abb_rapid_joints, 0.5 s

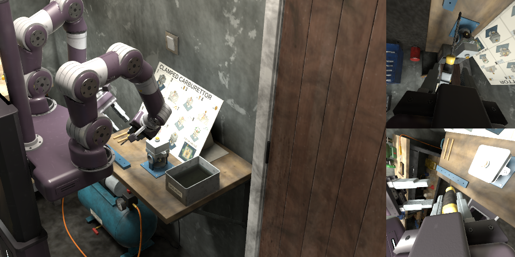R joints -8 -7 83 82 75 46 -87, 333 5 196, -1 70 -71, 48 -63 -62, 30. L joints 9 6 54 126 -66 -49 154, 313 73 212, 34 -64 -69, 94 25 23, 50. Torso joints 860. Base. Camera -500 -1341 1255, 53 64 -55, 77 -63 0
T_ROB_R: MoveAbsJ [-7.8,-6.7,83.0,82.0,75.2,45.9,-87.2], vmax, fine, tool0;
T_ROB_R: g_MoveTo 29.7;
T_ROB_L: MoveAbsJ [8.7,6.1,54.1,125.7,-65.7,-48.6,154.2], vmax, fine, tool0;
T_ROB_L: g_MoveTo 50.4;
Set_torso [859.7];
Set_base [0.0,0.0,0.0];

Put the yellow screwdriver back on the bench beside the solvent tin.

T_ROB_R: MoveAbsJ [-7.8,-6.7,82.9,82.0,75.2,46.0,-87.2], vmax, fine, tool0;
T_ROB_R: g_MoveTo 0.5;
T_ROB_L: MoveAbsJ [7.3,6.5,54.7,124.9,-64.3,-48.8,154.1], vmax, fine, tool0;
